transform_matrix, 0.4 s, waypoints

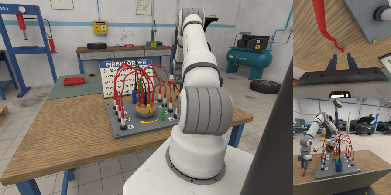R 422 -613 73, 12 -30 -95, 93 37 0, 32. Base. Camera -31 344 475, 56 -72 -40, -79 -61 0
matrix: -0.351 0.929 0.116 0.422 0.879 0.370 -0.301 -0.613 -0.323 -0.004 -0.946 0.073; gripper: 0.032
base: 0.000 0.000 0.000

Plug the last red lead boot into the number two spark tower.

matrix: -0.295 0.954 0.059 0.427 0.931 0.300 -0.209 -0.629 -0.218 -0.006 -0.976 0.022
base: 0.000 0.000 -0.001
